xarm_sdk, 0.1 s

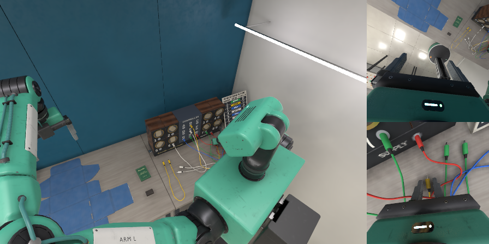R 511 -536 19, 40 -26 -88, -53 -85 0, 26. L 528 397 780, 0 0 -100, 0 -100 0, 110. Base. Camera -34 391 1283, 50 -50 -70, -70 -71 1
right.set_servo_cartesian([510.6, -536.4, 18.6, 179.7, -28.4, -31.8])
right.set_gripper_position(199)
left.set_servo_cartesian([528.3, 396.9, 779.9, 180.0, 0.1, 0.0])
left.set_gripper_position(850)
base.move(0.0, 0.0, 0.0)

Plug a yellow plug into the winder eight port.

right.set_servo_cartesian([510.5, -536.4, 16.3, 179.6, -28.4, -31.8])
left.set_servo_cartesian([528.1, 396.9, 780.1, 180.0, 0.1, 0.0])
